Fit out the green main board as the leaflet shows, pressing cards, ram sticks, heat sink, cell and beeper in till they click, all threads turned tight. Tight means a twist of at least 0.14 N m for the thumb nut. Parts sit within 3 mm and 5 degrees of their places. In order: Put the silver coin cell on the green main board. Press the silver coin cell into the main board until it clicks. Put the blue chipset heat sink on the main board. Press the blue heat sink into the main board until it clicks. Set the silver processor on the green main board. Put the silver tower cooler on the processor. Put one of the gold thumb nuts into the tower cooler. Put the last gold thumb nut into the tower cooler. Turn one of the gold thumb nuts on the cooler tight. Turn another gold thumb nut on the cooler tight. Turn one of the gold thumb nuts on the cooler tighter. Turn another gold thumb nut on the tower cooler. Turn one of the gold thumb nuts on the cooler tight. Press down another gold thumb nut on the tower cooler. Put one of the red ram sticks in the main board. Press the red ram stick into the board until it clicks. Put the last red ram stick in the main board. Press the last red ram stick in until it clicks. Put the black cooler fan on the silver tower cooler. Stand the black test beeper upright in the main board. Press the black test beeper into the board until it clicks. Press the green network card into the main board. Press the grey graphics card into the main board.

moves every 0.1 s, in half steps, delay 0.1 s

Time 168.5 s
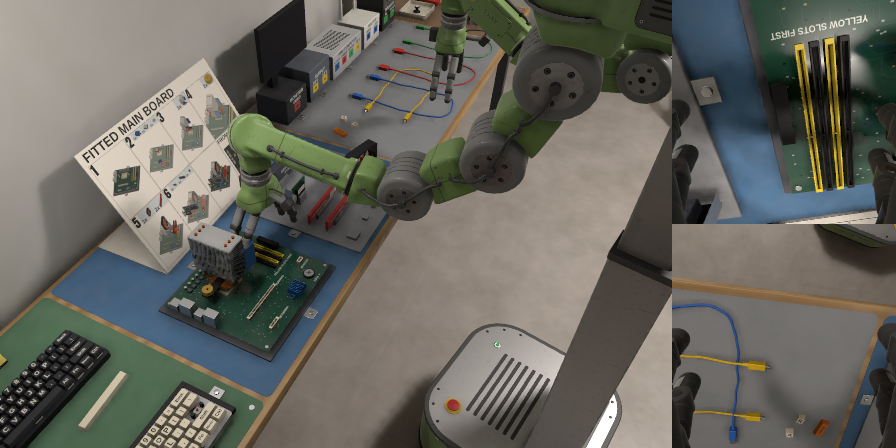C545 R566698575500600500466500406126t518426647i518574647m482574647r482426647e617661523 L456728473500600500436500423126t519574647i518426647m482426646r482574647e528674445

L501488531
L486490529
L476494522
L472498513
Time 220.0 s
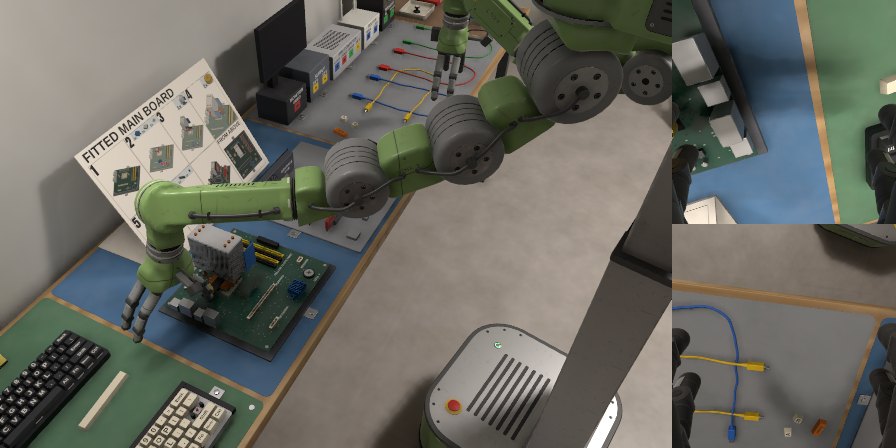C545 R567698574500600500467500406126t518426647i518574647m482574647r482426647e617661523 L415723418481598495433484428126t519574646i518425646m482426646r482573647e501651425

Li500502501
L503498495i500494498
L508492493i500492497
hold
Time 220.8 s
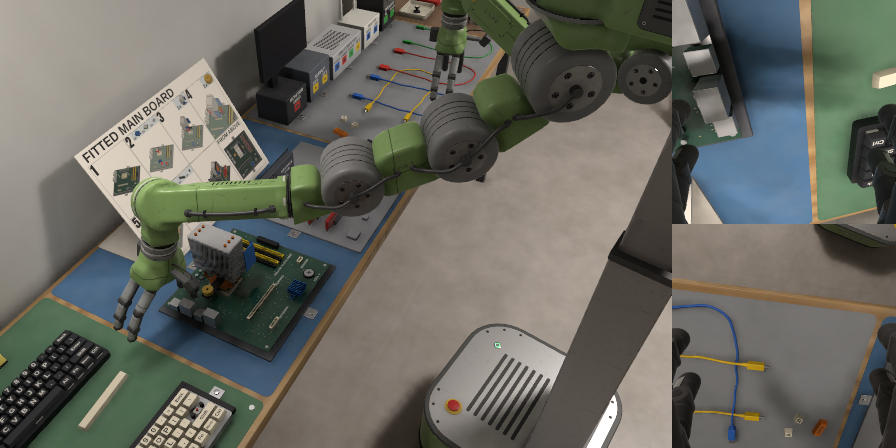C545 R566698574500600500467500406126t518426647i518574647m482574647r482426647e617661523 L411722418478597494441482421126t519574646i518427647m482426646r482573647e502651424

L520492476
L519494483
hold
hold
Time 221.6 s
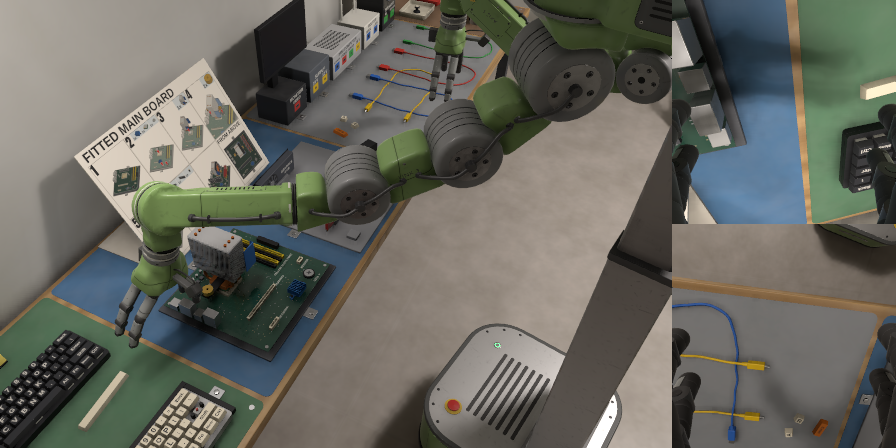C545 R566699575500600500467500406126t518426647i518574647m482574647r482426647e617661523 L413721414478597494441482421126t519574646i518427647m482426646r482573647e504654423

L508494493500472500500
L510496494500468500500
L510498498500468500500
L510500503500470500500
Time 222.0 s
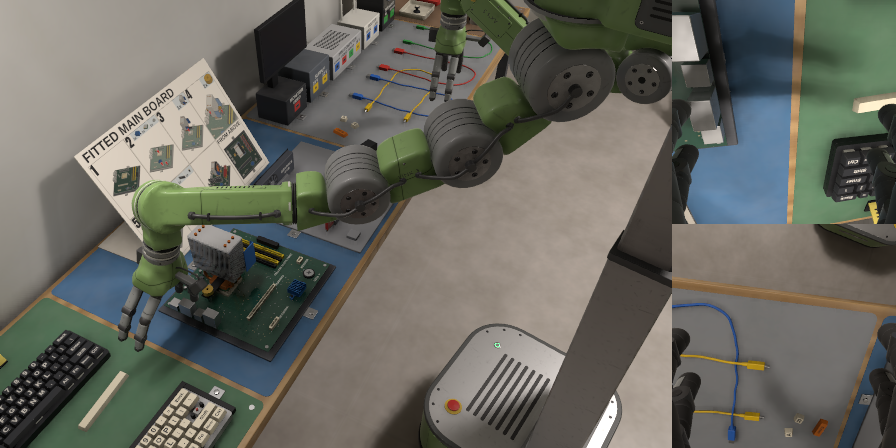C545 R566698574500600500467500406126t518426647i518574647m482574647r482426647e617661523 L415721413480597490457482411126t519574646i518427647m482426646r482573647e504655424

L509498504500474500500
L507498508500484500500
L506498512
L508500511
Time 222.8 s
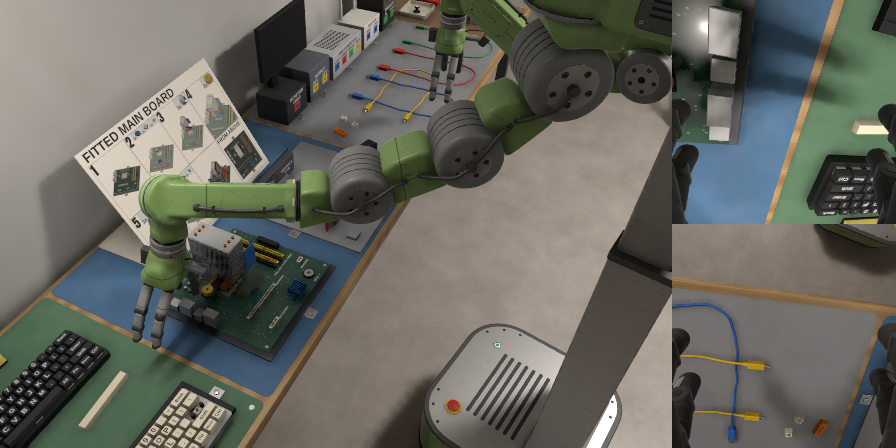C545 R566698574500600500467500406126t518426647i518574647m482574647r482426647e617661523 L418722416481597487472482406126t519574646i518428647m482426646r482573647e508659426

L534502498i500497499
L538504494i500495498
L543506489500506496500i500493497
L544508488i500491496
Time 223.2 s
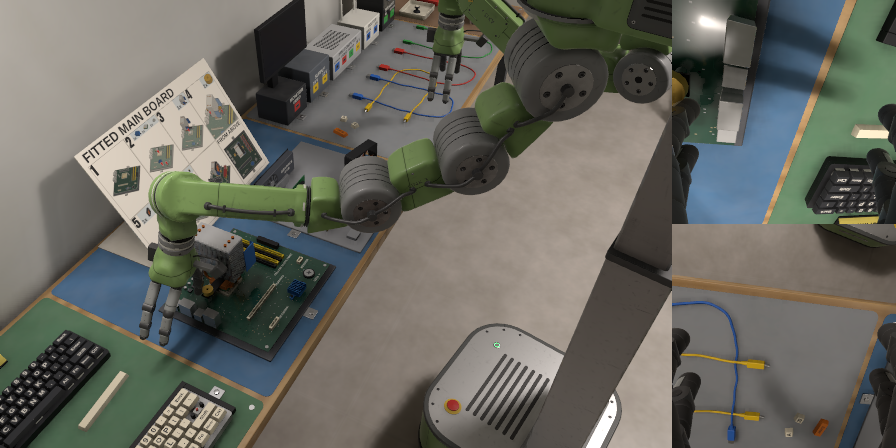C545 R565699575501600500466500406126t518426647i518574647m482574647r482426647e618661522 L420721416478597487478482404125t519574646i518432649m482426646r482573647e513663426

L544510486i500490496
L545510484i500489496
L544512483i500489496
Li500490496
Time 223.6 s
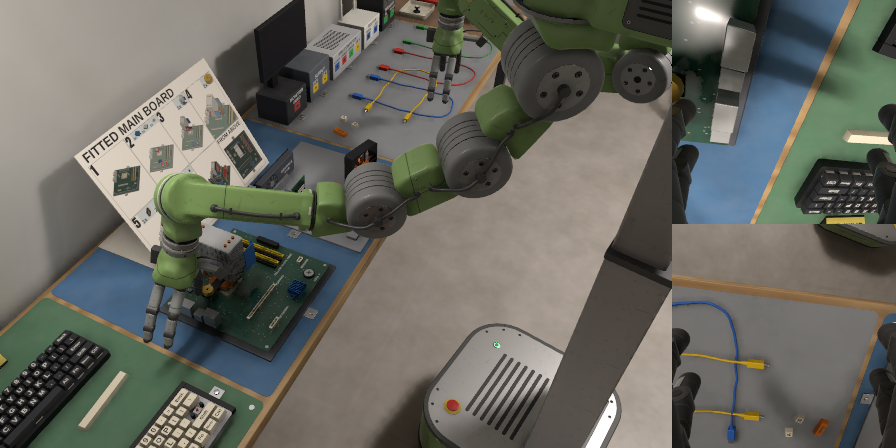C545 R565699575501600500466500406126t518426647i518574647m482574647r482426647e618661522 L421721415477596486483482403126t519574646i518428647m482426646r482573647e515665426

hold
hold
hold
L540510490
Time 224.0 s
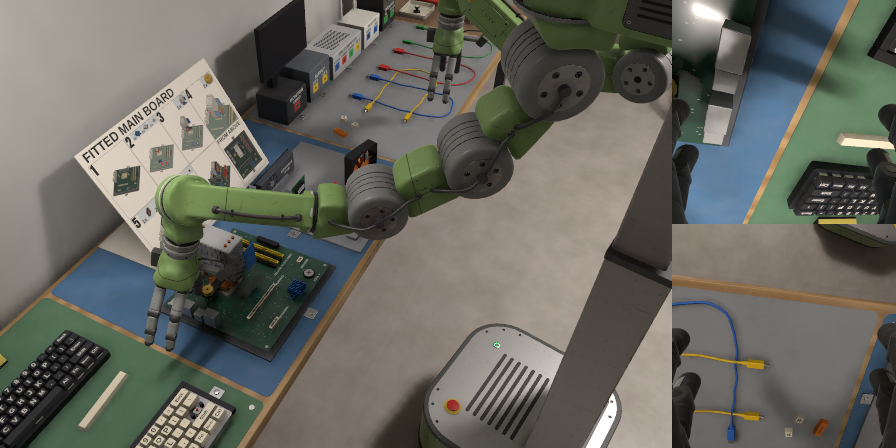C545 R565699575501600500467500406126t518426647i518574647m482574647r482426647e618661522 L421721414477596485485481403126t519574646i518426647m482426646r482573647e515665425

L539510488
L537510487i500494497
L536510489
L527510495
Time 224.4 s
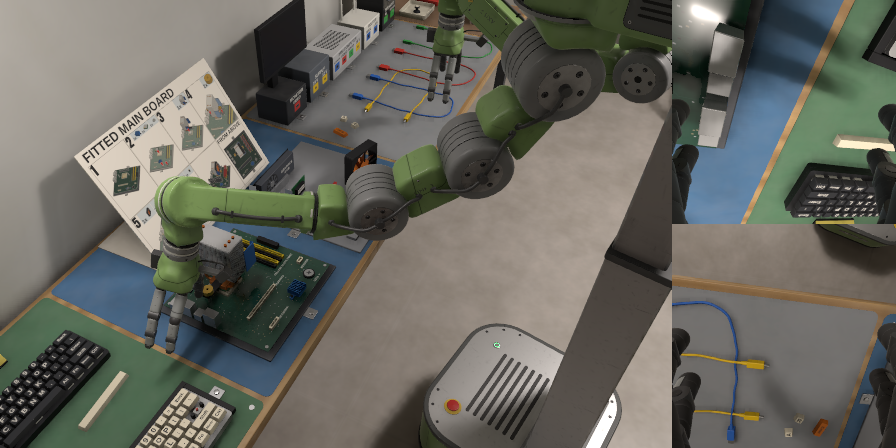C545 R565698574500600500467500406126t518426647i518574647m482574647r482426647e618661522 L424723412480597486482482403126t519574646i518427647m482426646r482573647e516666424

Li500496498
Li500503501
L495504502i500505502
L498498499i500505502
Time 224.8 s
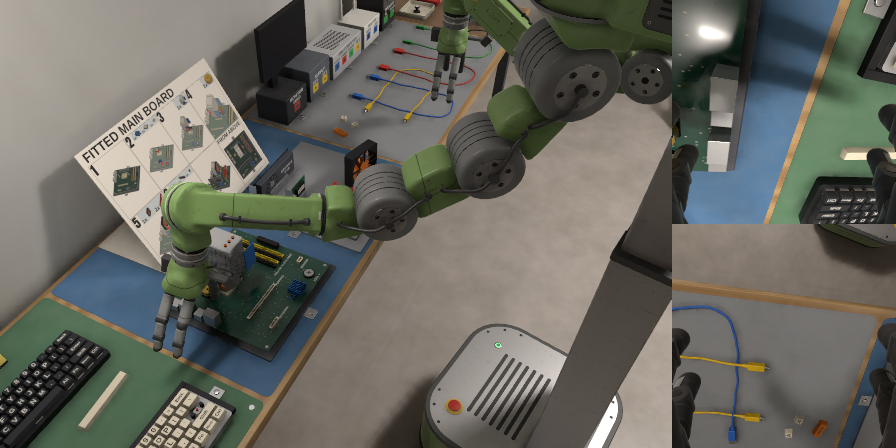C545 R566699575500600500467500406126t518426647i518574647m482574647r482426647e617661523 L425723412481597487473482405126t519574646i518423645m482426646r482573647e514664424

L500492491500506500500
L493486488500512500500
L472486493500514500500
L457492502500514500500
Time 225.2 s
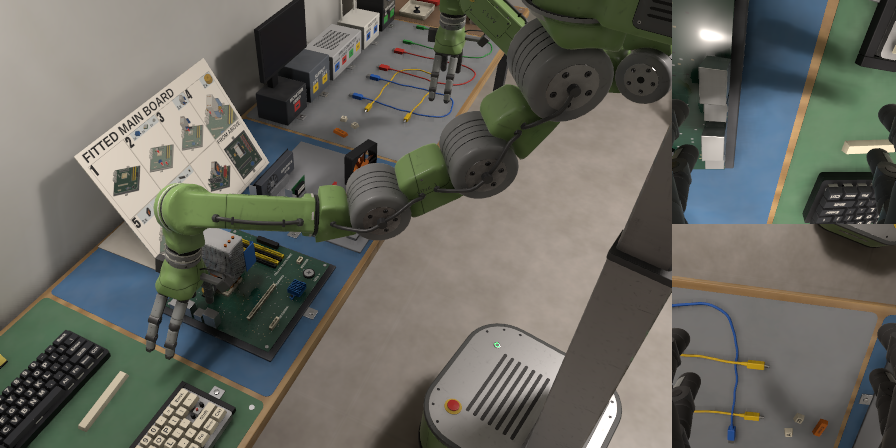C545 R566698574500600500467500406126t518426647i518574647m482574647r482426647e617661523 L422721410481598489466483408126t519574646i518426646m482426646r482573647e511661423

L469496505
L489498504
hold
hold
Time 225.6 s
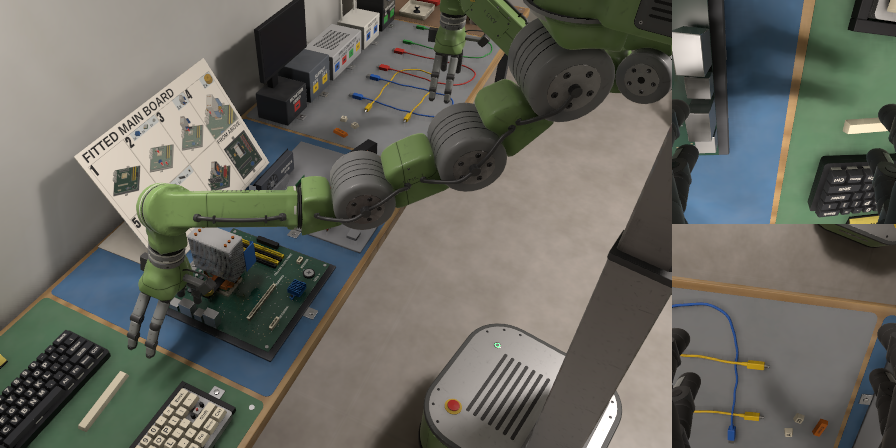C545 R565699575500600500467500406126t518426647i518574647m482574647r482426647e617661523 L417721411481598489463483409126t519574646i518426646m482426646r482573647e507657423

hold
hold
L494500531
L489502555
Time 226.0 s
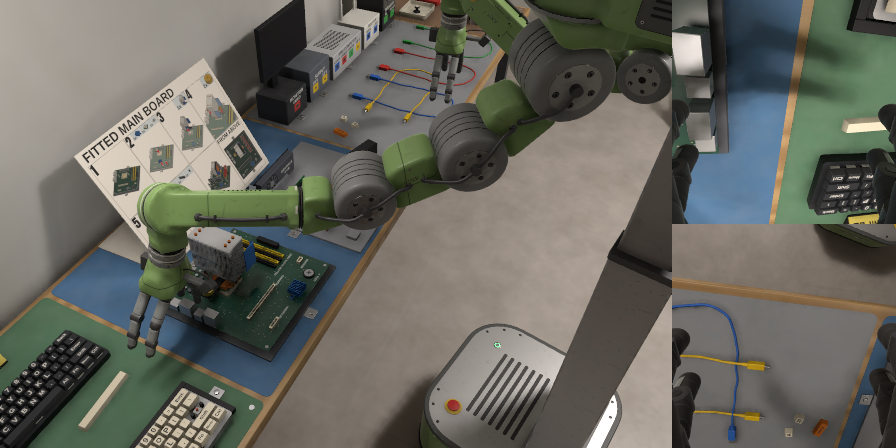C545 R566698574500600500467500406126t518426647i518574647m482574647r482426647e617661523 L417721413481598489463483409126t519574646i518426646m482426646r482573647e506657424

L509502537
L537500502
L552498480
L557502469
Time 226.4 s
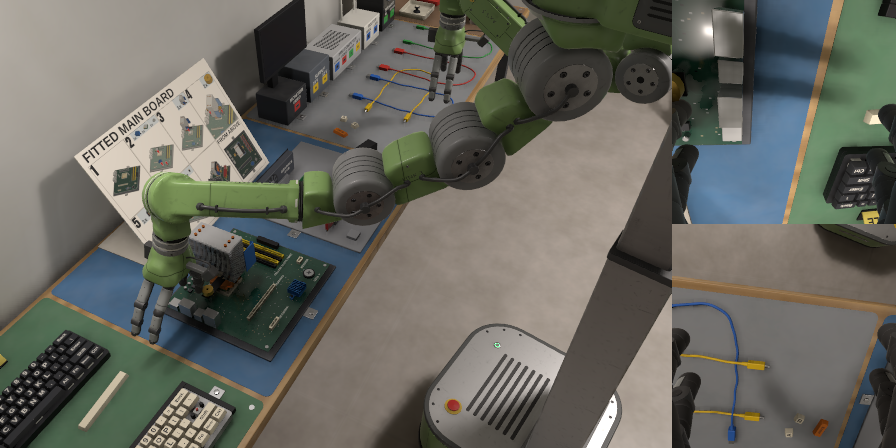C545 R565699575501600500466500406126t518426647i518574647m482574647r482426647e618661523 L418721418479597489465482408126t519574646i518429647m482426646r482573647e511662426

L528500460i500496499
L497498454i500496499
L495494464
L501496483i500505502
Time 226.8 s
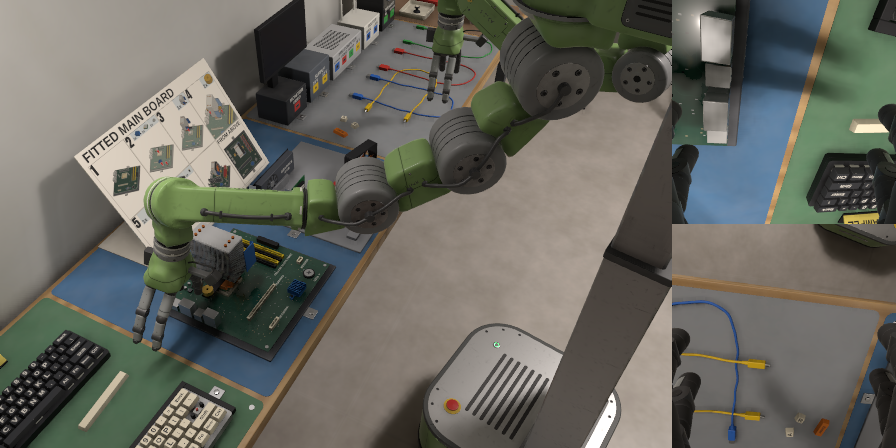C545 R566698575500600500467500406126t518426647i518574647m482574647r482426647e618661522 L418721411480597488468482407126t519574646i518423645m482426646r482573647e508659423

hold
hold
Li500501500
hold
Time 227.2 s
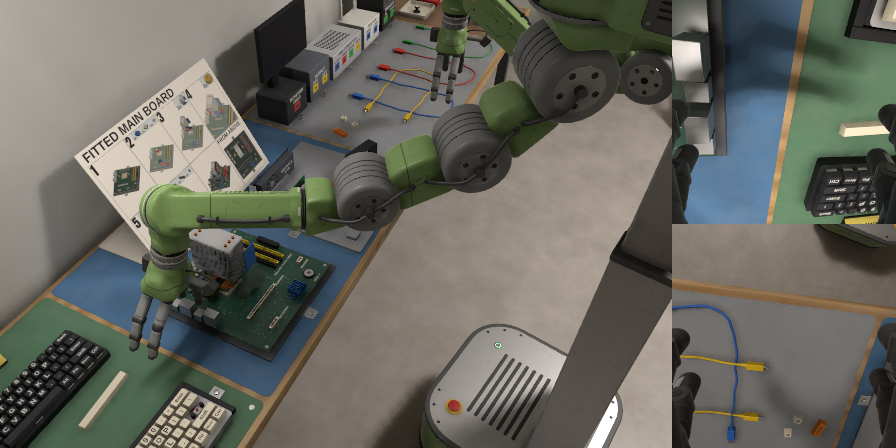C545 R566699574500600500467500406126t518426647i518574647m482574647r482426647e617661523 L418722410481598489463482409126t519574646i518426646m482426646r482573647e507657423

L504494500
L504492500
L502494501
hold
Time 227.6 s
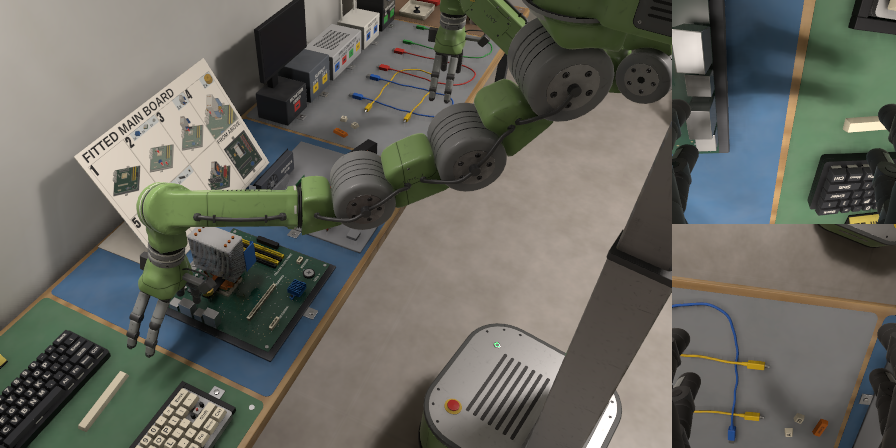C545 R566698574500600500467500406126t518426647i518574647m482574647r482426647e618661523 L417721411481597489463482409126t519574646i518427646m482426646r482573647e506657423

hold
hold
L498498508499492502500
L495498515501482503500
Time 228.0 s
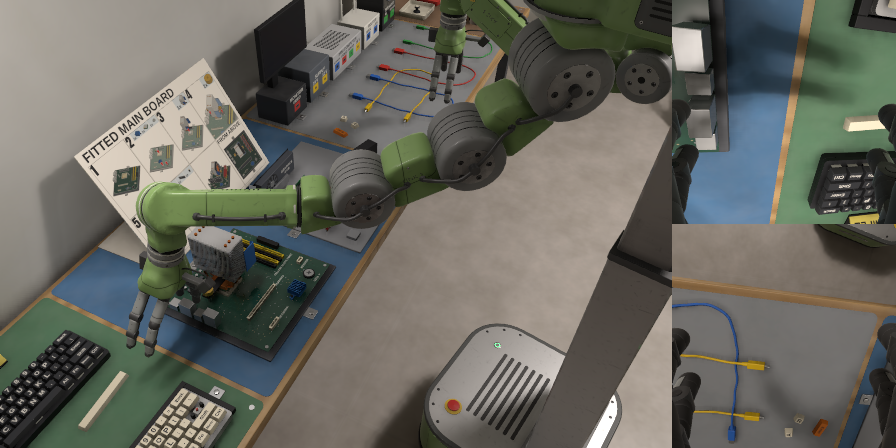C545 R566699574500600500467500406126t518426647i518574647m482574647r482426647e617661523 L416721412481597488465482408126t519574646i518427646m482426646r482573647e506657423

L495498520502484501500
L498500519500492500500
L504500515
L514502509
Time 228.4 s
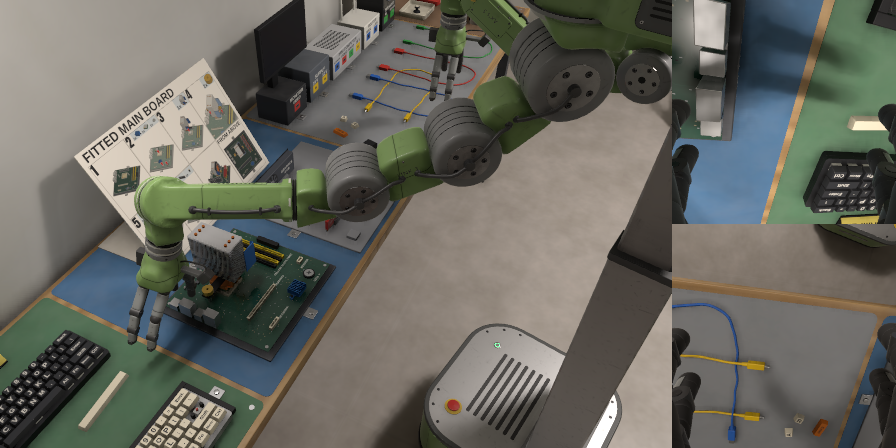C545 R566698574500600500467500406126t518426647i518574647m482574647r482426647e617661523 L415722416481597487472482406126t519574646i518427646m482426646r482573647e505655426

L522500506
L529500505
L530498501
L534502498
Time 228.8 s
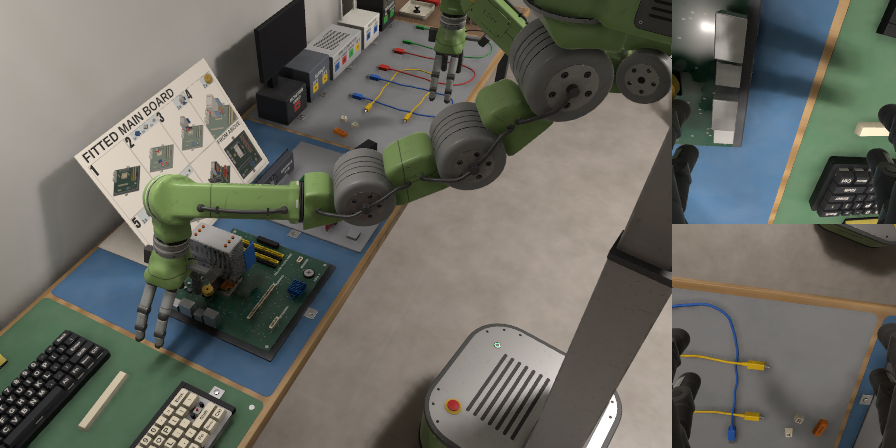C545 R566698574500600500467500406126t518426647i518574647m482574647r482426647e617661523 L419722417480597487473482405126t519574646i518430648m482426646r482573647e509660426

L537506496i500496498
L541508493i500493498
L541510489i500491497
L541512489i500487496
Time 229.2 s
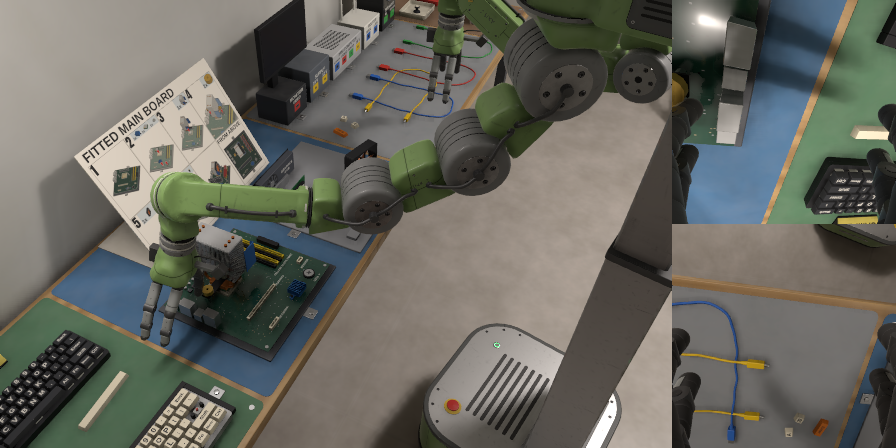C545 R565699575501600500467500406126t518426647i518574647m482574647r482426647e618661522 L420721416478597487477482404123t519574646i518435649m482426646r482573647e513664426

L539512488i500486495
L533512491i500482493
Li500483493
L499504502i500492496
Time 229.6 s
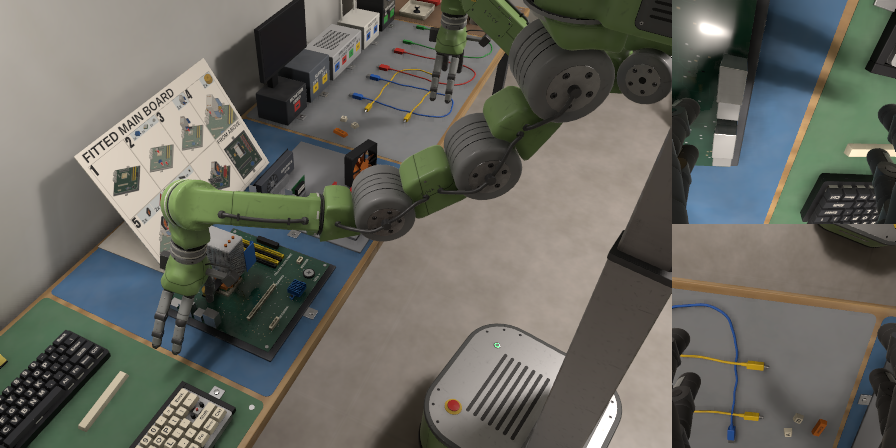C545 R567698574500600500467500406126t518426647i518574647m482574647r482426647e618661523 L426722413480597487474482405126t519574646i518424646m482426646r482573647e515666425

Li500502501
Li500505502
L500496496i500507503
L494490488499504502500i500508503
